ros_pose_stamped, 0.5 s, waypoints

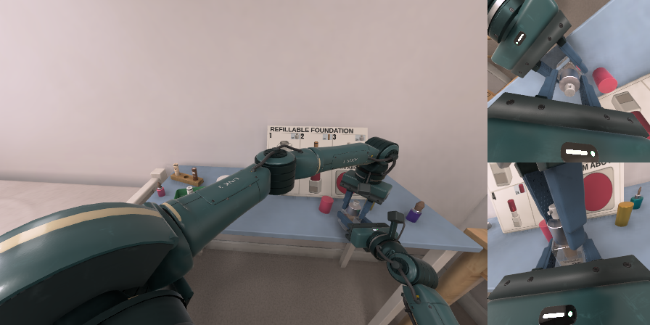R 634 95 798, 68 70 -21, 72 -70 0, 44. L 626 87 834, 1 0 -100, 16 99 1, 41. Base. Head 44 27. Camera 94 64 1212, 63 62 -46, 70 -71 0
right_pose: {position: {x: 0.6337, y: 0.0949, z: 0.7983}, orientation: {x: -0.717, y: -0.302, z: -0.579, w: 0.245}}
right_gripper: {position: 0.0437}
left_pose: {position: {x: 0.6262, y: 0.0868, z: 0.8337}, orientation: {x: 0.081, y: 0.997, z: 0.003, w: 0.006}}
left_gripper: {position: 0.0410}
base: {forward: 0.0000, left: 0.0000, turn_left: 0.000}
head: {pan: 0.776, tilt: 0.480}

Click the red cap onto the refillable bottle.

right_pose: {position: {x: 0.6335, y: 0.0954, z: 0.7980}, orientation: {x: -0.716, y: -0.305, z: -0.577, w: 0.248}}
right_gripper: {position: 0.0205}
left_pose: {position: {x: 0.6263, y: 0.0871, z: 0.8449}, orientation: {x: -0.001, y: 1.000, z: 0.004, w: 0.005}}
left_gripper: {position: 0.0499}
base: {forward: 0.0000, left: 0.0002, turn_left: 0.000}
